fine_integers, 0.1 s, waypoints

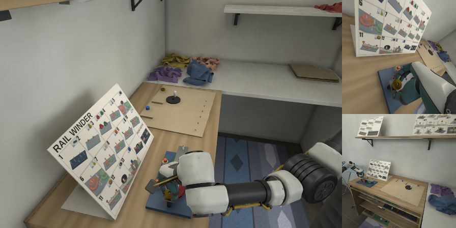R 596 -255 81, 0 1 -100, 25 -97 -1, 34, tips 15 22 124, 24 72 126, 6 71 125, -10 41 59, -21 40 54. Base. Camera 684 162 642, -18 -82 -54, -98 21 0
59570,-25478,8134,-31060,-3979,-41,3416,1500,2233,12423,2435,7151,12574,595,7147,12521,-1024,4110,5941,-2137,3980,5370,0,0,0

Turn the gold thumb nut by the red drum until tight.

59563,-25724,8181,-26517,-16726,-27,3236,1507,2324,12422,2436,7130,12576,595,7059,12521,-1032,4043,6364,-2088,3912,5881,-21,-16,-2
